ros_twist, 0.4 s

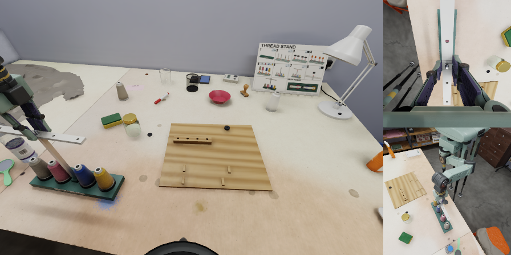R 638 363 1025, 0 1 -100, 95 -31 0, 22. Base. Camera 239 -12 1347, 73 -11 -67, -15 -99 0

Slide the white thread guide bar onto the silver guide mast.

twist: {linear: {x: 0.001, y: 0.000, z: -0.004}, angular: {x: 0.00, y: 0.00, z: 0.00}}
gripper: {position: 0.040}
cmd_vel: {linear: {x: 0.000, y: 0.000}, angular: {z: 0.000}}
